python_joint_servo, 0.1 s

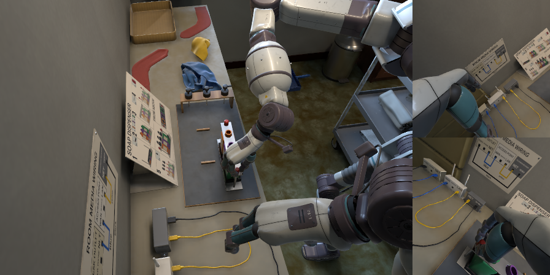R joints 110 30 -110 124 38 -69 91, 582 60 157, 0 1 -100, 95 32 0, 6, tips 22 43 152, 33 68 154, 8 71 153. L joints 71 74 -14 124 77 -98 37, 565 414 513, 0 0 -100, -100 0 0, 119, tips 21 13 152, 30 -130 154, 6 -130 154. Torso joints 489. Base. Camera 686 579 1054, 1 -59 -81, -100 -2 0
right.servo_j([1.923, 0.521, -1.922, 2.156, 0.661, -1.205, 1.581])
right.gripper.move(0.006)
right.move_thumb(0.022, 0.043, 0.152)
right.move_index(0.033, 0.068, 0.154)
right.move_middle(0.008, 0.071, 0.153)
left.servo_j([1.233, 1.296, -0.237, 2.167, 1.336, -1.703, 0.642])
left.gripper.move(0.119)
left.move_thumb(0.021, 0.013, 0.152)
left.move_index(0.030, -0.130, 0.154)
left.move_middle(0.006, -0.130, 0.154)
torso.move(0.489)
base.move(0.000, 0.000, 0.000)

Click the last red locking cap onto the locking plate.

right.servo_j([1.924, 0.519, -1.920, 2.153, 0.672, -1.207, 1.576])
right.gripper.move(0.000)
right.move_thumb(0.024, 0.070, 0.142)
right.move_index(0.030, 0.054, 0.149)
right.move_middle(0.008, 0.059, 0.148)
left.servo_j([1.237, 1.293, -0.239, 2.165, 1.334, -1.706, 0.642])
